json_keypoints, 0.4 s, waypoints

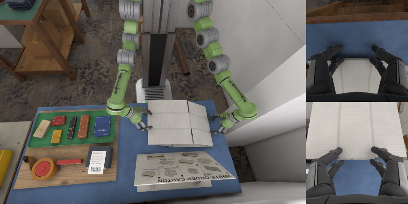R 622 -127 909, 4 64 -77, 100 -6 0, 69, tips 18 -43 147, 18 43 147, -18 43 147, -18 -43 147. L 649 313 822, -3 -35 -94, 100 -7 0, 70, tips 18 43 147, 18 -43 147, -18 -42 147, -18 43 147. Base. Camera 925 -163 1713, -47 8 -88, 8 100 5
{"right": {"points": [616.9, -202.8, 1001.1, 577.4, -123.7, 908.5, 666.7, -129.4, 908.8], "thumb": [18.4, -43.0, 146.8], "index": [18.4, 42.5, 146.8], "middle": [-18.4, 42.7, 146.9], "ring": [-18.4, -43.1, 146.6]}, "left": {"points": [652.4, 354.7, 934.2, 694.1, 309.9, 821.5, 604.1, 316.4, 821.7], "thumb": [18.5, 43.0, 146.8], "index": [18.4, -43.3, 146.6], "middle": [-18.4, -42.4, 147.0], "ring": [-18.4, 43.2, 146.8]}, "base": [0.0, 0.0, 0.000]}

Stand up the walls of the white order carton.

{"right": {"points": [620.9, -153.1, 1051.1, 581.1, -73.9, 958.5, 670.8, -79.5, 958.8], "thumb": [18.4, -43.5, 146.9], "middle": [-18.4, 42.5, 146.8], "ring": [-18.4, -44.0, 147.1]}, "left": {"points": [650.6, 338.4, 934.5, 693.8, 308.4, 817.6, 604.1, 314.0, 817.6], "thumb": [18.4, 42.9, 146.1], "index": [18.4, -42.6, 146.9], "middle": [-18.4, -40.5, 146.9], "ring": [-18.4, 43.3, 146.9]}}
